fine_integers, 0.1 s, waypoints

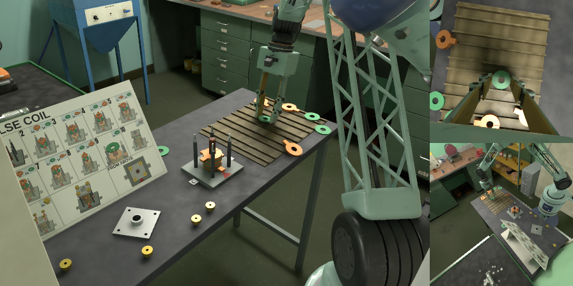R 523 -608 30, 3 20 -98, 98 -20 -1, 55. Base. Camera 57 509 693, 44 -71 -55, -85 -53 0
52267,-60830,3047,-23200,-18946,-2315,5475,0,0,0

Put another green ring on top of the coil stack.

52302,-60109,4965,-23173,-18918,-2328,4641,21,9,2
